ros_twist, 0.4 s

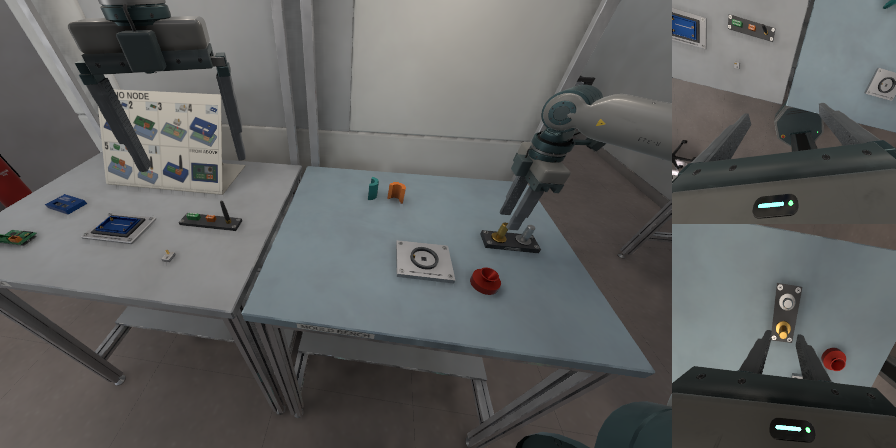R 521 -560 88, 0 0 -100, -92 39 0, 46. L 554 96 322, 0 0 -100, 0 -100 0, 128. Camera 136 -23 518, 72 -18 -67, -25 -97 0

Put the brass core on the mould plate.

right_twist: {linear: {x: 0.002, y: 0.000, z: -0.085}, angular: {x: 0.00, y: 0.00, z: 0.00}}
right_gripper: {position: 0.046}
left_twist: {linear: {x: 0.000, y: 0.000, z: 0.000}, angular: {x: 0.00, y: 0.00, z: 0.00}}
left_gripper: {position: 0.128}
